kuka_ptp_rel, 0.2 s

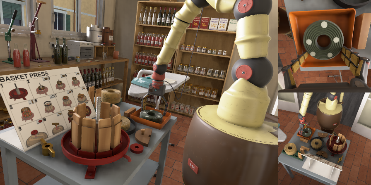R joints 74 14 47 95 0 24 62, 163 -461 33, 0 0 -100, 69 -72 0, 123. Torso joints 255. Base. Camera 644 467 460, -36 -89 -29, -93 34 11

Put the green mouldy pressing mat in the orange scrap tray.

GRIP(132.0)
